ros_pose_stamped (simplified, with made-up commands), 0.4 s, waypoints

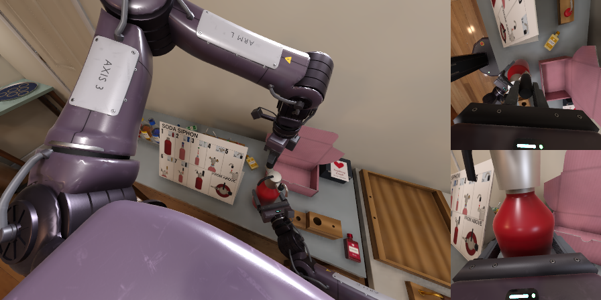R 432 17 108, 73 66 -17, 67 -75 0, 93. L 457 43 312, 0 0 -100, 99 -14 0, 26. Base. Camera 121 37 726, 53 31 -79, 49 -87 0
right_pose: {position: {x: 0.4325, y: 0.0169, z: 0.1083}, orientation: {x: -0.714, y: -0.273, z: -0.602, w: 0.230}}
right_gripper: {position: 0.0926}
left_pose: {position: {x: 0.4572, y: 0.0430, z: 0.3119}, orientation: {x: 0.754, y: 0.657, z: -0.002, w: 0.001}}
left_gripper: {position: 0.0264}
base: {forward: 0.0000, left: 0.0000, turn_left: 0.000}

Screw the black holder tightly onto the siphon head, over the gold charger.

right_pose: {position: {x: 0.4326, y: 0.0168, z: 0.1087}, orientation: {x: -0.714, y: -0.273, z: -0.602, w: 0.230}}
right_gripper: {position: 0.0826}
left_pose: {position: {x: 0.4552, y: 0.0427, z: 0.3082}, orientation: {x: 0.966, y: 0.260, z: -0.002, w: 0.000}}
left_gripper: {position: 0.0003}
